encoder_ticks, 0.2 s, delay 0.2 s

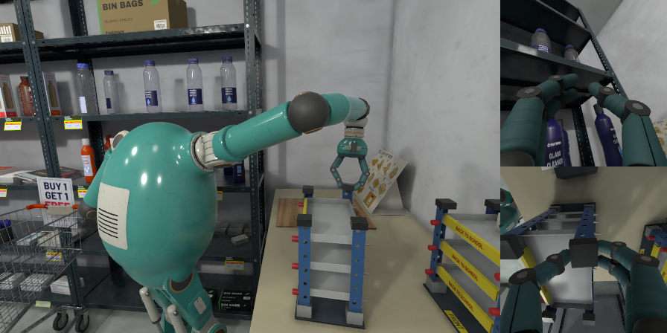R joints 86 120 -78 102 111 -96 68, 274 -555 288, -15 2 -99, 40 -91 -8, 29, tips 0 -23 145, 12 23 146, -12 23 146. L joints -19 29 -9 128 17 54 71, 286 248 320, 50 -25 83, -5 -96 -26, 13, tips 0 15 145, 12 -15 146, -12 -15 146. Torso joints 478. Base. Camera -585 -827 539, 77 60 -21, 60 -80 -3
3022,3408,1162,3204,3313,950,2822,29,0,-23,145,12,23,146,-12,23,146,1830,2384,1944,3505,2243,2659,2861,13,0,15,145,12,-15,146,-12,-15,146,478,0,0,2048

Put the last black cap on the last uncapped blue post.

3021,3491,1148,3311,3279,1073,2843,14,0,2,134,12,2,138,-12,1,138,1831,2383,1943,3504,2243,2657,2861,13,0,15,145,12,-15,146,-12,-15,146,478,0,0,2048
